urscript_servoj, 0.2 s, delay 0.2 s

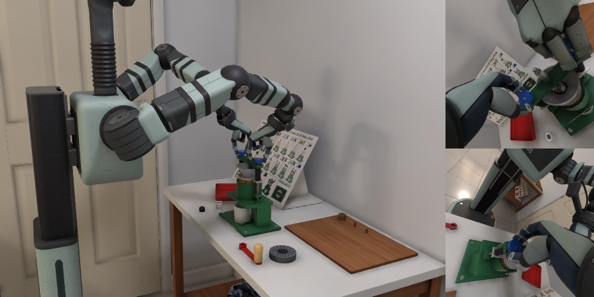R joints 118 1 34 57 7 -89 -132, 514 -43 243, -1 0 -100, -84 54 1, 24, tips 13 21 104, 21 57 105, 6 58 105, -8 36 47. L joints 128 18 63 111 66 9 2, 513 74 244, 0 0 -100, -100 -3 0, 24, tips 13 -21 105, 20 -58 105, 5 -57 106, -8 -36 47. Torso joints 710. Base. Camera -132 -1227 609, 39 89 -24, 92 -40 0
servoj([2.0515, 0.0159, 0.5897, 0.9885, 0.1305, -1.5552, -2.3053]) # right
rq_move(179) # right
set_thumb([0.013, 0.021, 0.104]) # right
set_index([0.021, 0.057, 0.105]) # right
set_middle([0.006, 0.058, 0.105]) # right
set_ring([-0.008, 0.036, 0.047]) # right
servoj([2.2274, 0.3161, 1.0928, 1.9361, 1.1434, 0.1607, 0.0387]) # left
rq_move(179) # left
set_thumb([0.013, -0.021, 0.105]) # left
set_index([0.020, -0.058, 0.105]) # left
set_middle([0.005, -0.057, 0.106]) # left
set_ring([-0.008, -0.036, 0.047]) # left
set_torso([0.710])
set_base([0.000, 0.000, 0.0000])

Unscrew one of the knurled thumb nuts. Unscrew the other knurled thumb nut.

servoj([2.0969, 0.3955, 0.9453, 1.4559, 0.4799, -0.8360, -1.7983]) # right
rq_move(165) # right
set_thumb([0.013, 0.017, 0.104]) # right
set_index([0.020, 0.061, 0.105]) # right
set_middle([0.006, 0.061, 0.105]) # right
servoj([2.1762, 0.6021, 1.0378, 1.8813, 0.6725, -0.1112, -1.0246]) # left
rq_move(163) # left
set_thumb([0.013, -0.017, 0.104]) # left
set_index([0.020, -0.062, 0.106]) # left
set_middle([0.005, -0.061, 0.105]) # left
set_ring([-0.008, -0.035, 0.048]) # left
set_torso([0.709])
set_base([0.000, 0.000, -0.0002])
